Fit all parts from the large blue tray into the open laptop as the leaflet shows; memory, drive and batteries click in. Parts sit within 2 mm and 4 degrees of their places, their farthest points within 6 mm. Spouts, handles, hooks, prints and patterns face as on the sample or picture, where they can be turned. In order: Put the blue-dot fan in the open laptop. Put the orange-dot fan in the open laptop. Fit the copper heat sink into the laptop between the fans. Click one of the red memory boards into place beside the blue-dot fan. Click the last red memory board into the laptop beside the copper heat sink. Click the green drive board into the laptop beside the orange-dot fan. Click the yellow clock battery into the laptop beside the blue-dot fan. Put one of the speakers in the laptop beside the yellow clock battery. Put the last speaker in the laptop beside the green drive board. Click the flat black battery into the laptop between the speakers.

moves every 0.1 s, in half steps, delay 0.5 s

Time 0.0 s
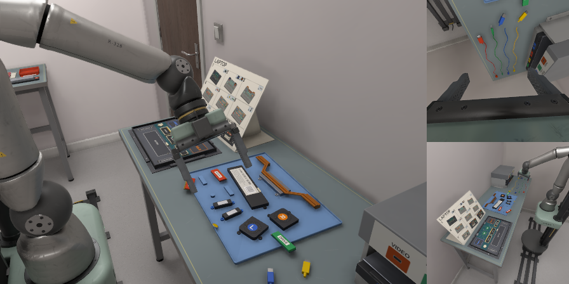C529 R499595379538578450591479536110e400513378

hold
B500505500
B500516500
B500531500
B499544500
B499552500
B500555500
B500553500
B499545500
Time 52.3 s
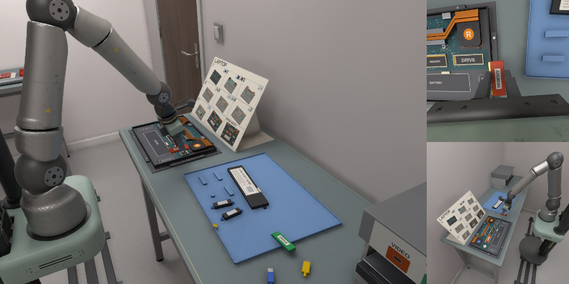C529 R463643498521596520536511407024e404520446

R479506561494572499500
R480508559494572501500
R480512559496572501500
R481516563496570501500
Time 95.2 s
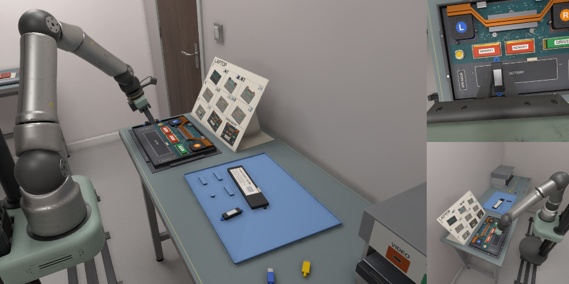C529 R428643552532594514541499409019e380535476

R500508502
hold
hold
R500506500
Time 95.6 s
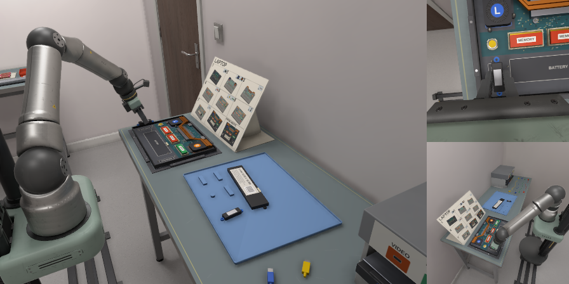C529 R417652569531594514543500410019e375548488

R500510500
R500512500500500502500
R500512500
R500510500
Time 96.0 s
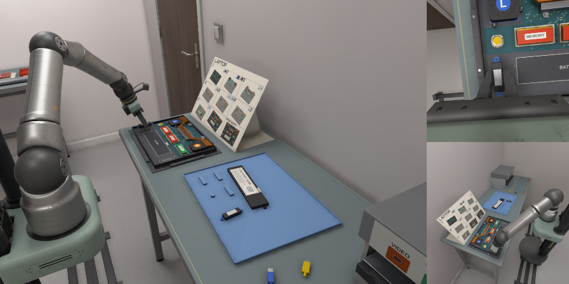C529 R416655571531594515543500410019e374550490

R500508500
R500506500
hold
hold
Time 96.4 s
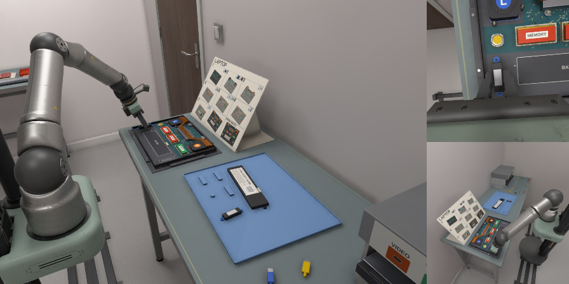C529 R416657571531594515543500410019e375552491

R500502500500500500510
R500500500500500500507
hold
hold
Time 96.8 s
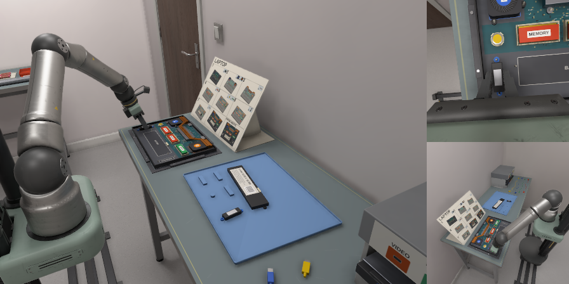C529 R416658571531594515543500410019e375552491

hold
hold
hold
R503482495
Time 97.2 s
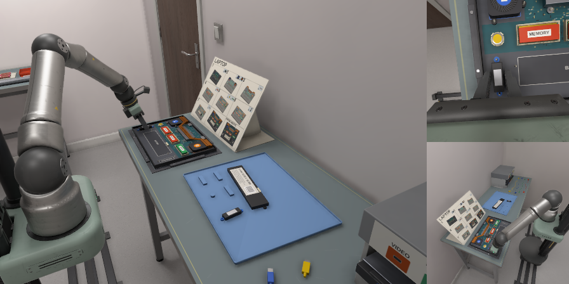C529 R416658571531594515543500410026e375552491

R510462486
R526450459501498502500
R545452433503498503506
R558460411506498508500
R563470402510496511500
R569478395510496511500
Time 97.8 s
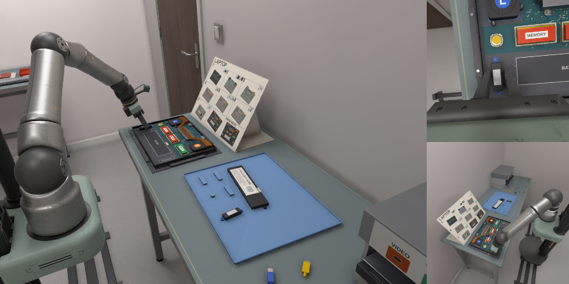C529 R417655570531594515543500410026e375551491

R567484395508496510500
R567488395506498508500
R569488393505498505500
R567490395
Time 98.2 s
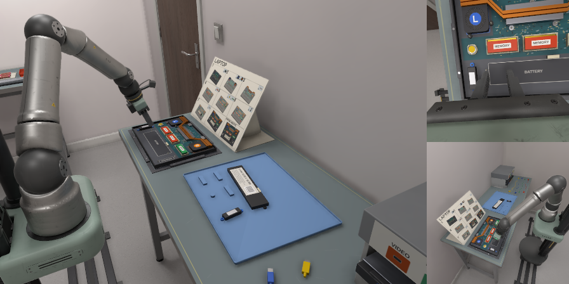C529 R427646554526595519544506411032e381538479

R569494395498498500500
R569498395495498497500
R569498395493500494500
R567500395491500494500
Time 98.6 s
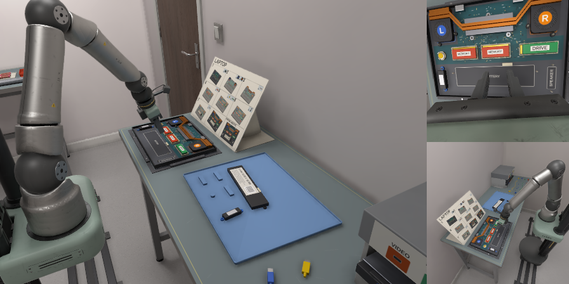C529 R442642530520594526546515412032e395525461

R567500393491500494500
R569502393491500494500
R569504395489500493500
R569506395491500494500
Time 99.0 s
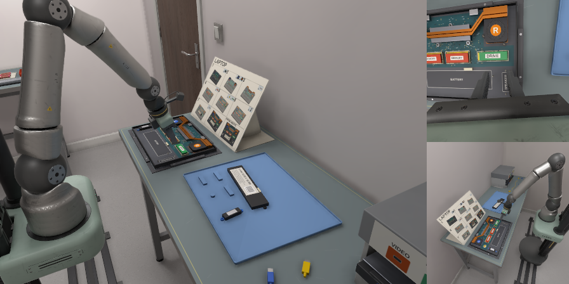C529 R456641506520595525548513413032e403520446

R569506395493500494500
R569508395493500494500
R569512395
R569516395
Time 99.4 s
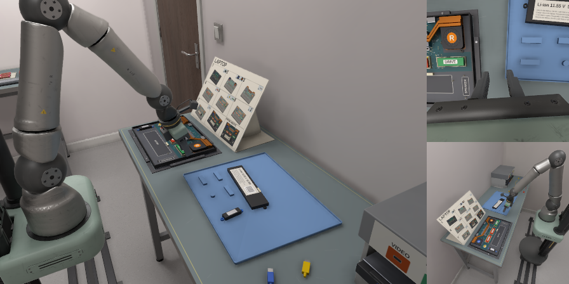C529 R471641482525595519548505413032e407518437

R569518395500498500500
R566522399e556520456
R560528405502498500500e556524454
R544534428e553524459
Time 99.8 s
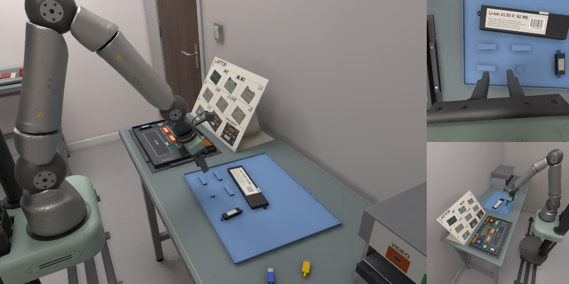C529 R488643455529595514549499413032e416519429

R528536453e544522470
R513524479500500498500e525514483
Re507504496
hold
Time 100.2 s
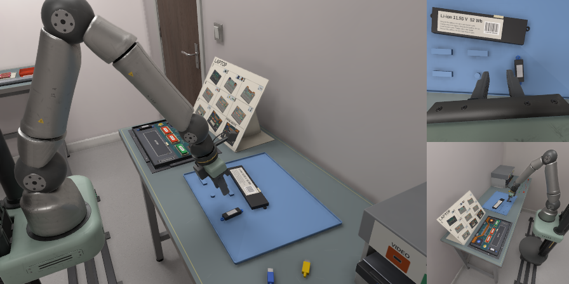C529 R502649433528595516550500413032e428523418

hold
R500518500500502500500
R500534500
R500532500
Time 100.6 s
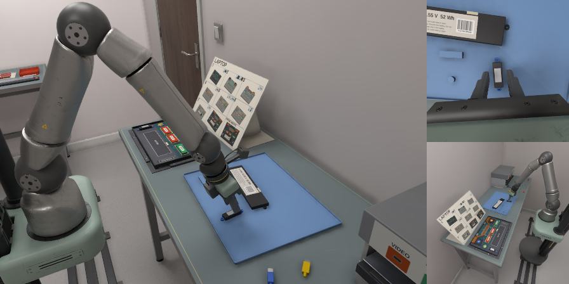C529 R506654426528595516550500413032e434526414

R500520500
R500508502
hold
hold
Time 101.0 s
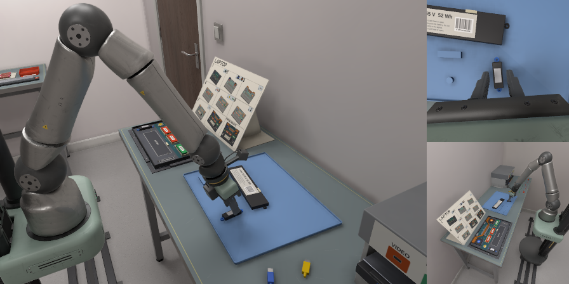C529 R506656426528595516549500413032e436527414

R500500500500500500481
hold
hold
hold
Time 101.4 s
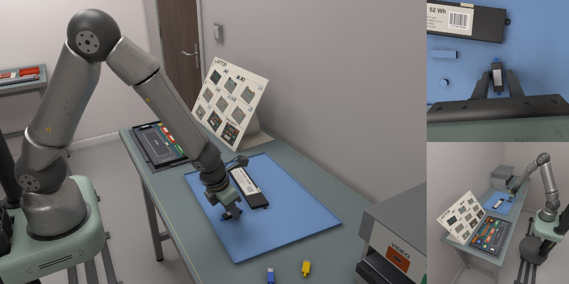C529 R506660426529594516549500413032e439529412

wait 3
R500500500500500500492
hold
hold
R500482502
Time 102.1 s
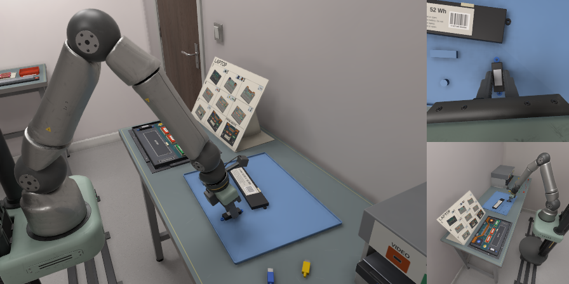C529 R506660426529594516549500413019e439529412

R494464507
R480448524
R467442543
R452448564
R438460580500502500500
R431470588500504500500
R431478590
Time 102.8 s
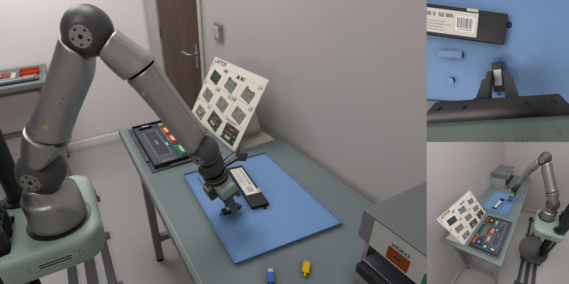C529 R504653429529594516550500413019e433525415

R431486590500502502500
R430492592500504502500
R428498594
R428500594502502500500
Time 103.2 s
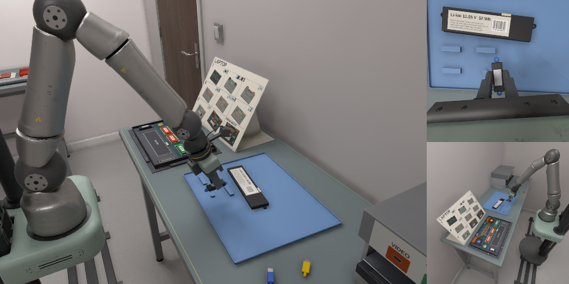C529 R493644443529594516548500412019e421520422

R428504594502504500500
R430510594
R430516594500502500500
R431522590502504500500
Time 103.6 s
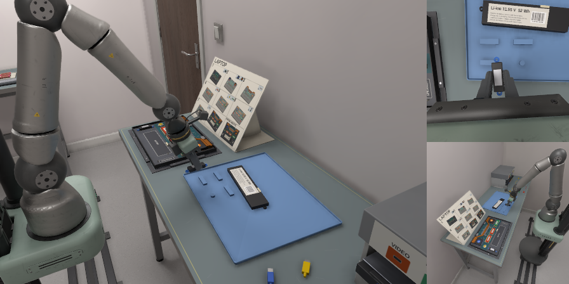C529 R478641464529595515546499411019e409517430

R435534581
R446542569
R466544545500500500500
R483540521
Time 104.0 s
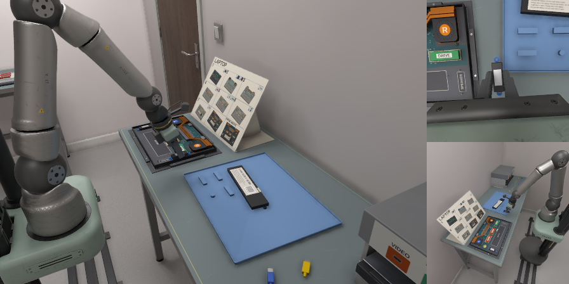C529 R463643485529595514545500411019e402517438

R494524507
hold
hold
hold
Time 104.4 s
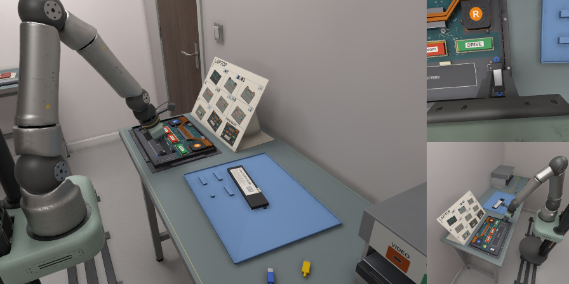C529 R449652502530594514543500410019e396523456

R500504500
R500508500
R500512500
R500512500
